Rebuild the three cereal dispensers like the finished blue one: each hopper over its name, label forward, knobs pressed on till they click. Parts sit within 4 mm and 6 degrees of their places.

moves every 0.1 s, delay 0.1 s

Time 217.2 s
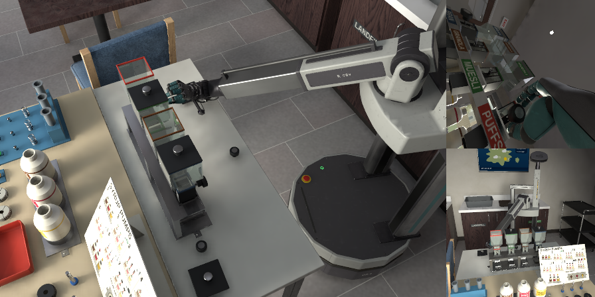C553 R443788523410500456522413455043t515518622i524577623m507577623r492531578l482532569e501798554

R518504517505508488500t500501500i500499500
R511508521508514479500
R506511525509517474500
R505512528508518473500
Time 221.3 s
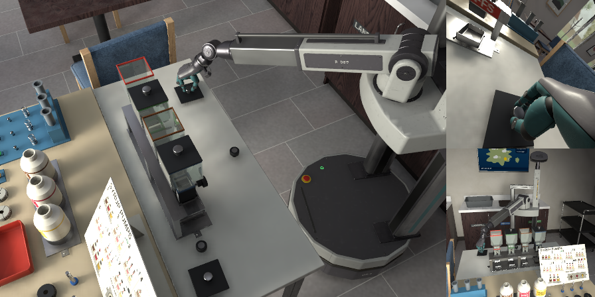C553 R460821573501600499400501505018t516529622i524561623m506563622r492530571l484531562e509763566

R499485499t500512496i498495499m500497499r500499496
R499469499t500508497i499497499m501498499r500499496l500500498
R498455497t501506498i499498499m500499499r500500496l500501499
R497448494t501508498i499496499m500496498l500501501
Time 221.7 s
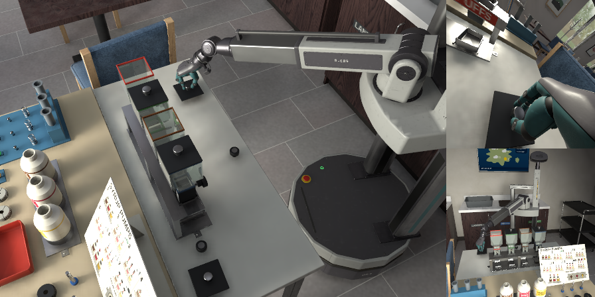C553 R460815572501600499400501505020t514528622i524562623m506565623r492528567l483530558e509757566

R496444490t502513497i499494499m500493498r500501498
R494443487t503520493i498489497m500490496r500501498
R492443484501499500500t504527489i497485496m500487495l501500501
R491444482t503525490i497486496r500500498l501500500
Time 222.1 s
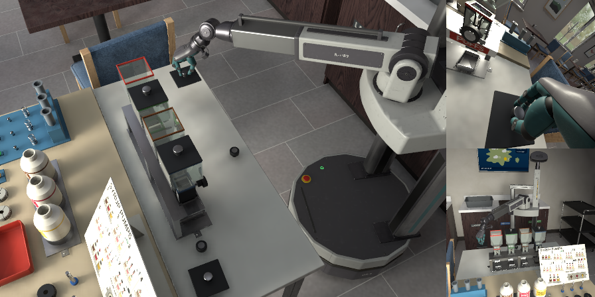C553 R458791569501600500400501505019t515529622i524562623m506565623r492529566l483531558e508737562

R491445479500499500500i498486496
R490446477t503523492i498488497m499489496r500500498
R490447476t503520493i498490497m499491497
R490447475500499500500t502518494i498491498m500493498
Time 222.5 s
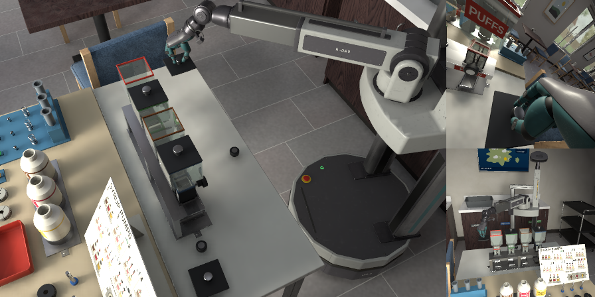C553 R454764559500600500400500504019t515529622i524561623m506564622r492529565l483531557e504711552

R490448474t502515495i499492498m500494498r499500498
R490448472500498500500t502513496i499493498m500495498l501500500
R490449472t502512497i499494499
R489450471500498500500t502511497i499495499
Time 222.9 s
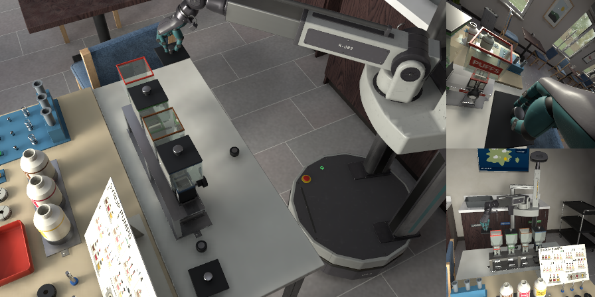C553 R450742547500600501400500502019t514528622i524562623m506564623r492529565l483531557e501692543

R484455467500498500500
R477463463500498500500m500496499
R469478459500497500500
R463492458
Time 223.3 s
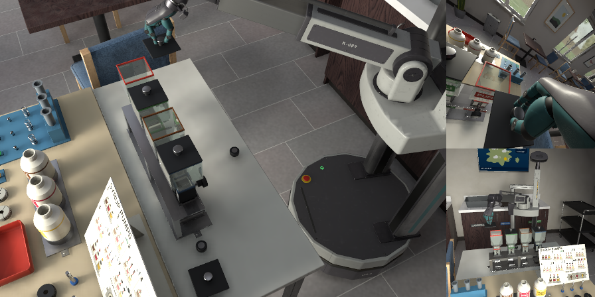C553 R442724532500600501400500499020t515528622i524562623m506564623r492529564l483531557e491678530

R461504460500498500500
R464510463
R474513474
R484514484
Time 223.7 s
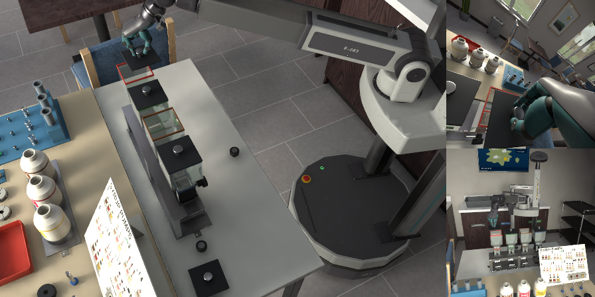C553 R426726516501600502400501496020t515528622i524562623m506564623r492529564l483531557e477680517

R494509494
hold
R500499501t501511497
hold
